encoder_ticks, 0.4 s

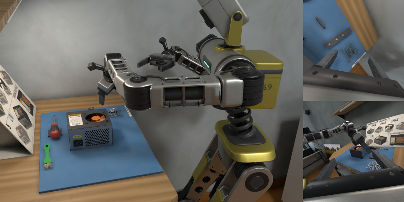R joints -38 30 55 134 -51 69 -57, 285 -284 208, 60 80 -7, 80 -60 -4, 110. L joints 85 1 -87 78 -95 57 44, 459 -185 122, 13 -56 -82, -57 -72 40, 94. Torso joints 414. Base. Camera 371 1026 612, -7 -92 -40, -100 6 2
1611,2392,2674,3570,1467,2828,1394,110,3017,2060,1063,2937,964,2697,2549,94,414,0,0,2048

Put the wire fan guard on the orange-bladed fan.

1611,2392,2674,3570,1467,2828,1394,110,2951,2050,997,2938,896,2569,2123,94,414,0,0,2048
